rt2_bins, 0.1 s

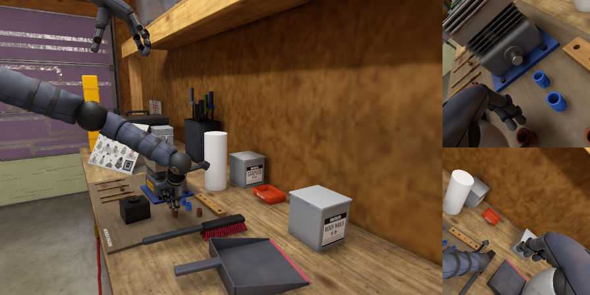R 435 72 573, 0 0 -100, 100 0 0, 96, tips 15 -12 123, 21 106 124, 4 106 125, -13 107 122, -28 104 102. L 604 182 53, 0 0 -100, -1 -100 0, 25, tips 14 -26 124, 24 -65 126, 6 -66 125, -10 -43 56, -23 -42 51. Base. Camera 290 -642 482, 52 82 -23, 85 -53 1

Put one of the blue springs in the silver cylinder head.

0 128 128 128 128 128 128 0 128 128 128 128 128 128 128 128 128 128 128 128 128 128 128 130 131 133 128 128 120 177 129 129 128 128 128 128 128 128 128 128 129 130 128 129 129 128 128 128
